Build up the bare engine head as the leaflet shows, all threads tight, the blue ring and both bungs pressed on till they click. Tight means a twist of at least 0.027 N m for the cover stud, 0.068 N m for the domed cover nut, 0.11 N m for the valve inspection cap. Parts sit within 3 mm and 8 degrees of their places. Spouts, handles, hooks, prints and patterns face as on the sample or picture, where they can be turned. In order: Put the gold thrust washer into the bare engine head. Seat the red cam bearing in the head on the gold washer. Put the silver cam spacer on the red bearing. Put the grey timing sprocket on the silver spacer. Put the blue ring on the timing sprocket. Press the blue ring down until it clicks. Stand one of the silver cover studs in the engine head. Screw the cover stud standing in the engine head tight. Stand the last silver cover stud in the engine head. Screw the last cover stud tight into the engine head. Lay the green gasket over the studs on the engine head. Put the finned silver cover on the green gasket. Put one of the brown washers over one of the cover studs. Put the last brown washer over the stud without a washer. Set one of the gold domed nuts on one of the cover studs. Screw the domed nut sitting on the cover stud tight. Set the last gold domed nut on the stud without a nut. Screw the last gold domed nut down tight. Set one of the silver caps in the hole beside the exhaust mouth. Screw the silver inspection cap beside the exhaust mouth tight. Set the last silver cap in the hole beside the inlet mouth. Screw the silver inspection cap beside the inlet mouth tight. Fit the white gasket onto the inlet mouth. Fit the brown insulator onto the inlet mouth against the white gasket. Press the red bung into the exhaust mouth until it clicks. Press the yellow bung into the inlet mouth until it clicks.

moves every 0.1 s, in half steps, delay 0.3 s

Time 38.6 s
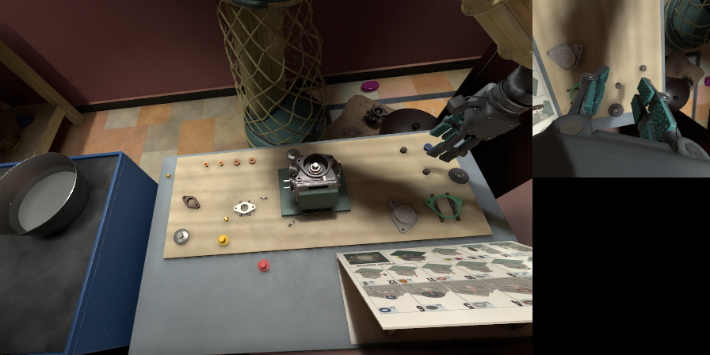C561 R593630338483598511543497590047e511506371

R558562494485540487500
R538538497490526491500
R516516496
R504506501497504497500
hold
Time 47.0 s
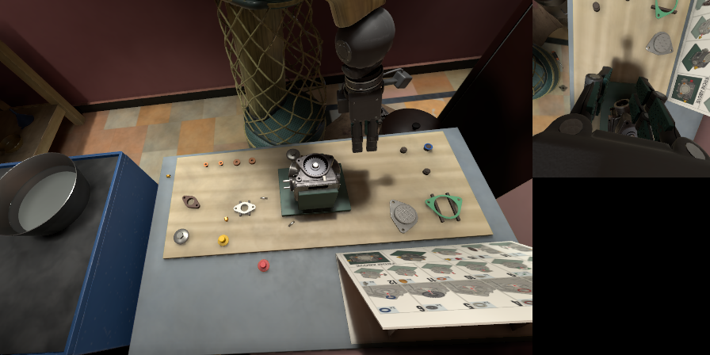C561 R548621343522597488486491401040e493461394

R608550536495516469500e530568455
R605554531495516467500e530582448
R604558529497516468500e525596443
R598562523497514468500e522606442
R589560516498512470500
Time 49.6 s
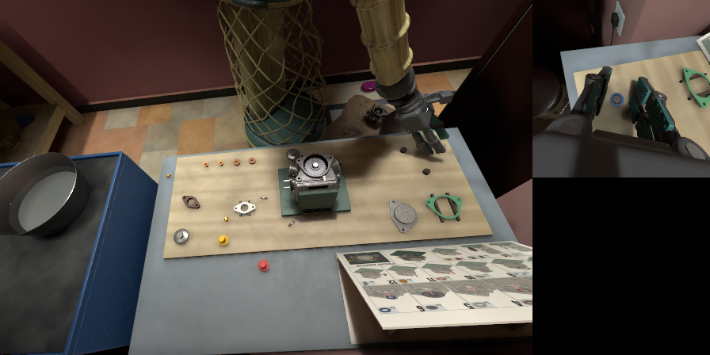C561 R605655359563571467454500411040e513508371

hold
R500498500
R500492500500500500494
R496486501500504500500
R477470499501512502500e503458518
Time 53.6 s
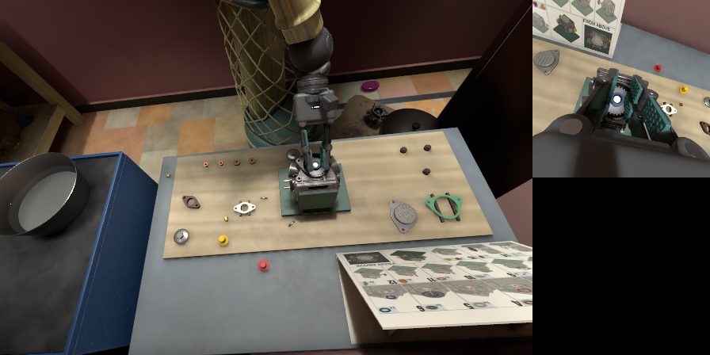C561 R517622329503571429400500495021e471470384

R500498500
hold
R499488502
R500478500
R502480501
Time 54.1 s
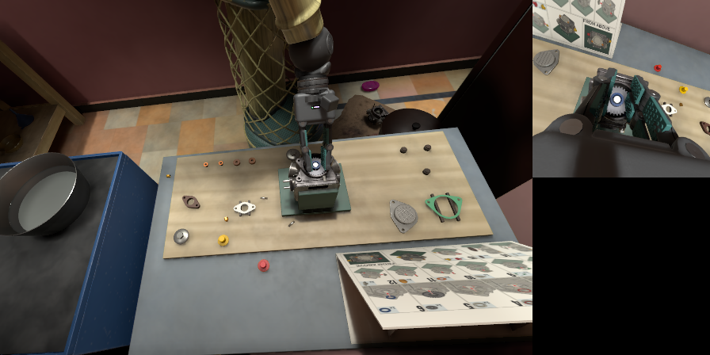C561 R517622329503571429400500495025e471470385

R501492502
hold
hold
hold
hold
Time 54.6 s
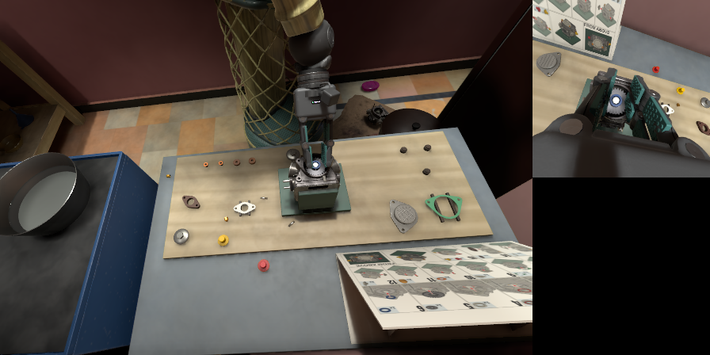C561 R517619329503571429400500495025e471467387

R501498502500500500490
hold
hold
hold
R500500500
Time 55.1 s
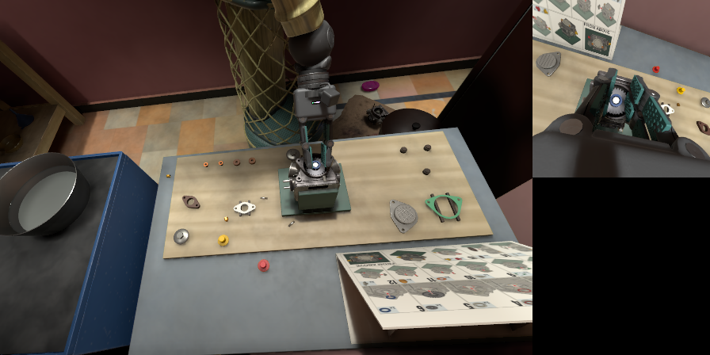C561 R517619329503571429400500495018e471467387

R502504501
R502508501
R500512500
R500514500
R499516502
R499520502
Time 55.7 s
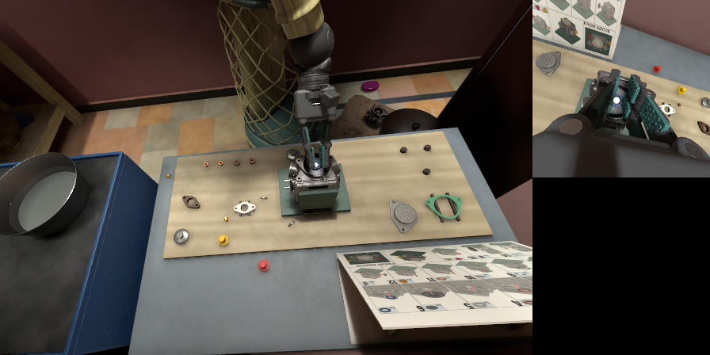C561 R517620329503571429400500495015e471468386

R500522500
R500522500
hold
hold
R498514499504500501511
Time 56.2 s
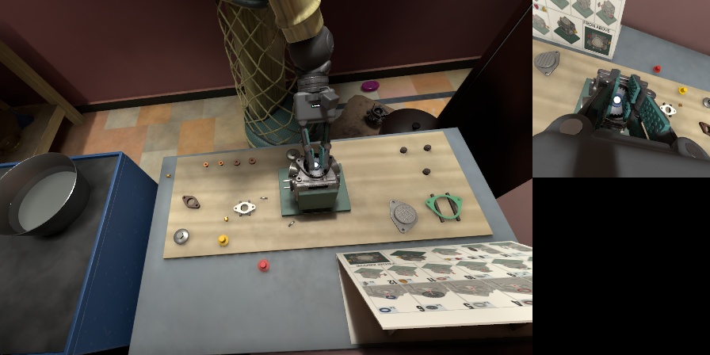C561 R517621329503570428400500495016e470470384

R498502501
R494474500502500499500e494472521
R486444498e488450540
R479426487
R470432474
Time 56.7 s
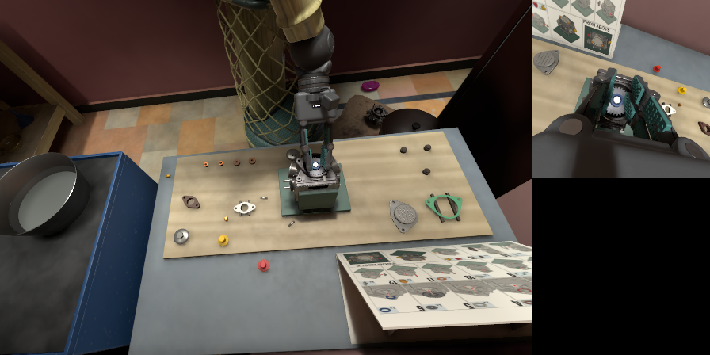C561 R517621329503571429400499495026e471470385

R474456467
R480480469
R491494483
hold
hold
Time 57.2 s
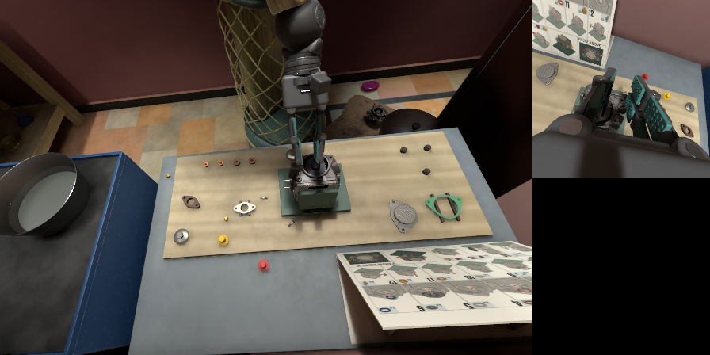C561 R511606323504571429400500495027e465458395

hold
hold
R498500499
R497498497499502502500
R492496491499506502500e504500501
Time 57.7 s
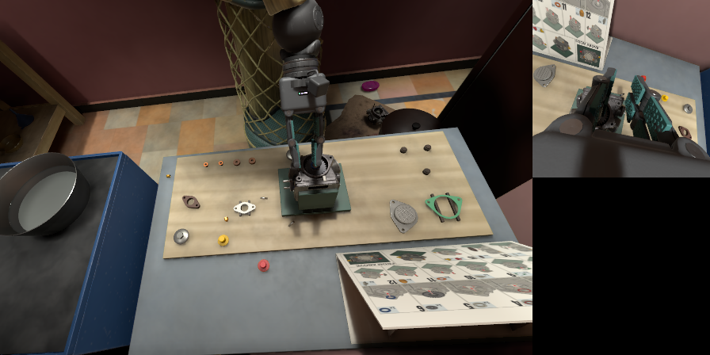C561 R510606321503571429400500495027e465457396

R489494486500510500500e496504499
R485496481500512500500e493504496
R480494477501514502500e492506493
R476494474501516502500e489506495
R474492474501518502500e489508495
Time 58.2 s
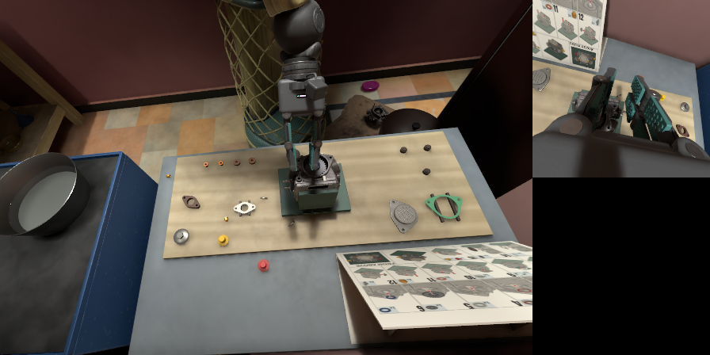C561 R508605319499571429400499501027e465458396

R471492472503520503500e489508495
R469492472504522501500e488508492
R466494473506524500500e486510492
R467496478508526500500e486510492
R469496478511526499500e486512492
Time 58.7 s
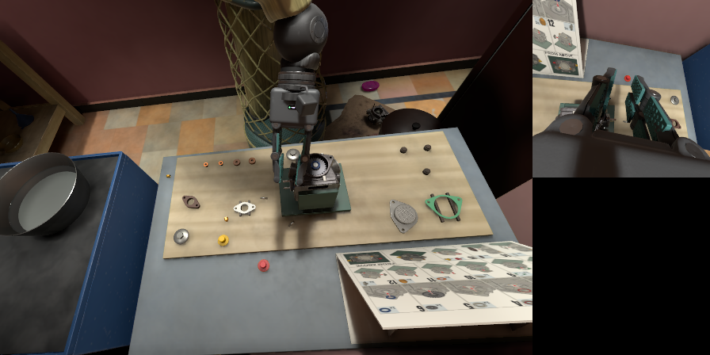C561 R500603311486572432402497517027e462459394

R470496483513526498500e486512492
R473498486515528498500e484514491
R476498489516526496500e484514491
R481500492517524492500e483512493
R487500496518524489500e483512493
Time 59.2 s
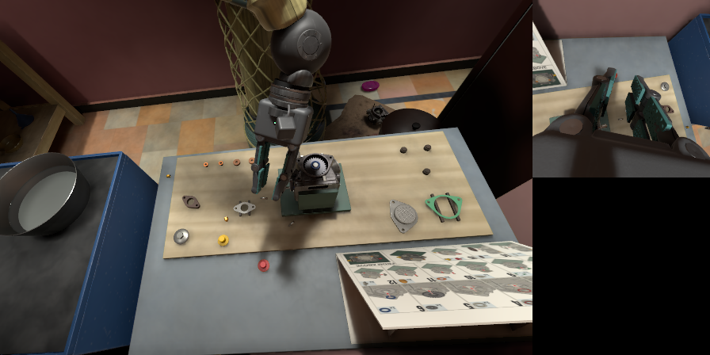C561 R491603305472579445409495540027e457462392

R492498500520522487500e483514493
R498498499520520487500e483514493
R504498499521518485500e484514491
R510496501520516483500e484512491
R515494500518516482500e483512493
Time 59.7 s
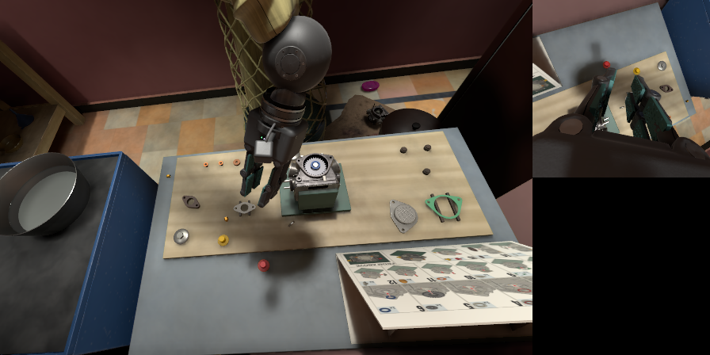C561 R487603304469589467419494559027e453466390

R516494501518514482500e485514494
R518492501516510482500e485512495
R519490499514508481500e487508496
R519488499511508483500e489508497
R517488499511506484500e489508497
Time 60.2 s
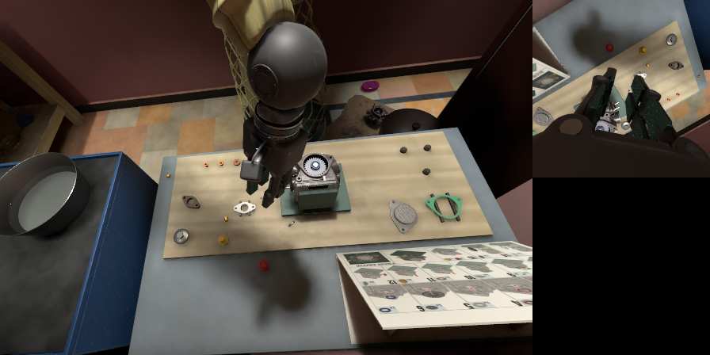C561 R491602303481597487428495569027e449470388

R515490498508506486500e490508497
R513492498505504489500e492506498
R511492499505502491500e494506498
R509492498504502495500e496504499
Re498502499
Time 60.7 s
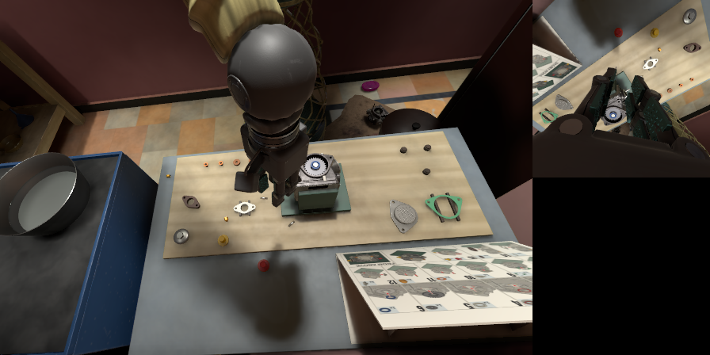C561 R495600303495600498432498573027e446471387

R503500503501500498500
R501500502
hold
hold
R501516502
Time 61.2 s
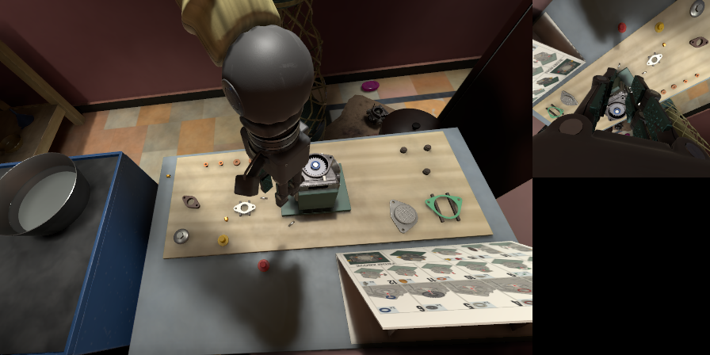C561 R497599302499600500432499574027e444473387

R501538502
R500568500
R500592500e522540467
R500604500
R501604502
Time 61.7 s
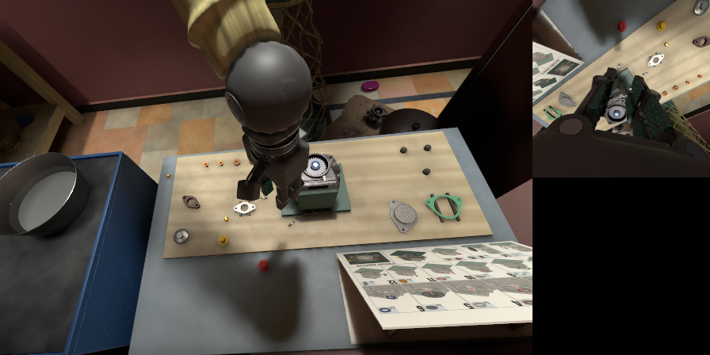C561 R497604302499600500432499574027e445475385

R499602502
R499602502
R500604500
R502598501
R501576502e521544477
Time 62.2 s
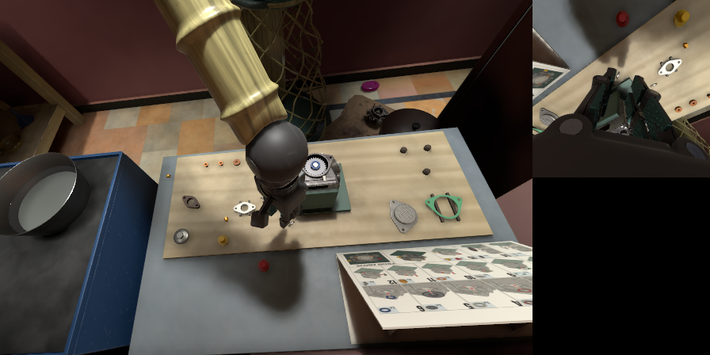C561 R496633302499600501432499574027e450488375

R499548502
R501520502
hold
hold
hold
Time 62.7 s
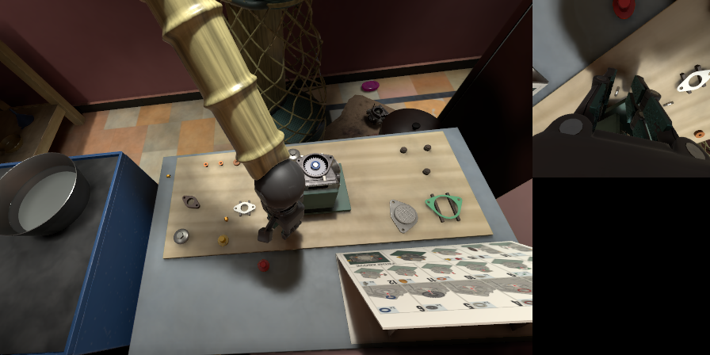C561 R496654302499600501432499574027e456502368

hold
hold
R500500500
hold
R502498501
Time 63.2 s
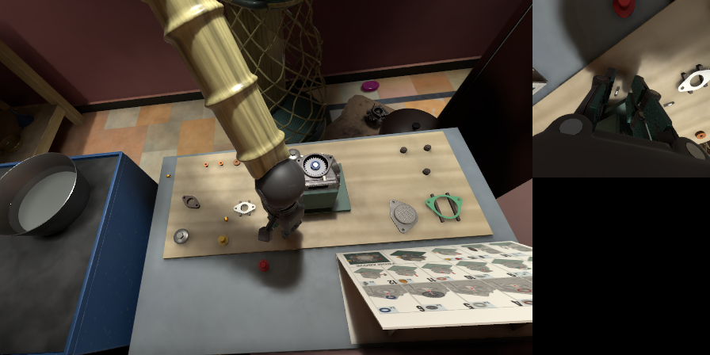C561 R496654302499600500432499574027e456503367

hold
hold
hold
R500504500500502500486
R499510502
R499518502500504500500
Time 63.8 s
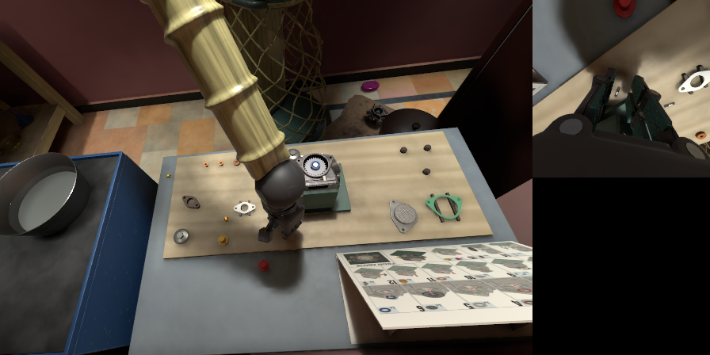C561 R497654302499600500432499574027e456503367

R500524500500506500500
R500524500
R502526499496504501500
hold
R501500502
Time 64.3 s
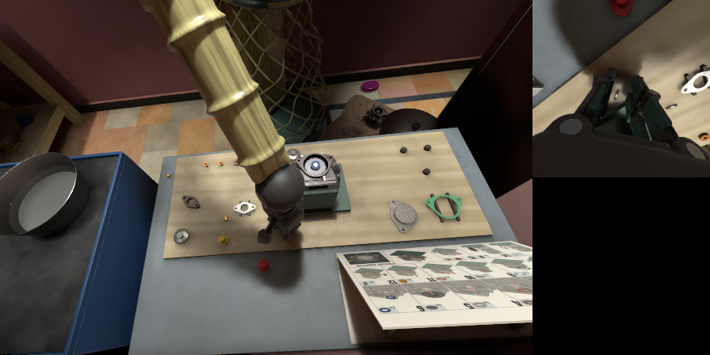C561 R496656302499600502434498575020e456506366

hold
hold
R502502501500500500487
hold
R499504502
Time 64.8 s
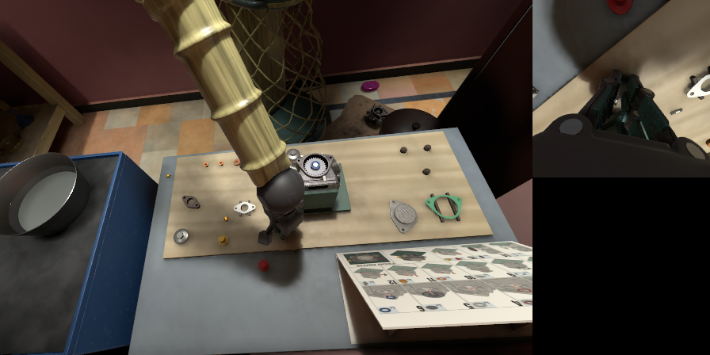C561 R496660302499600500435499576013e458507365

hold
hold
R499502502500500500500
hold
hold
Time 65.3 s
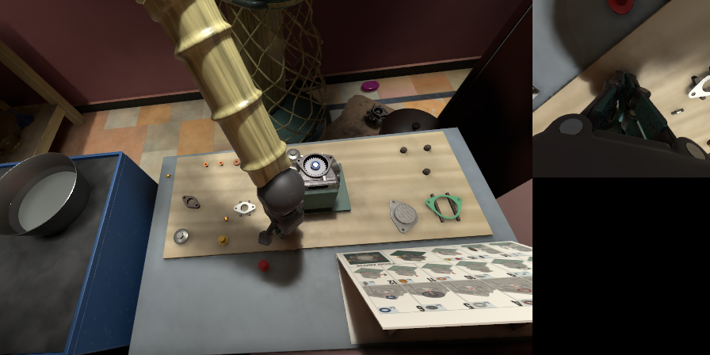C561 R496660302499600500435499576004e458508365

R501496502
R501488502
R501464502500504506500
R503436503500506513500
R507408506501512525500e548436521
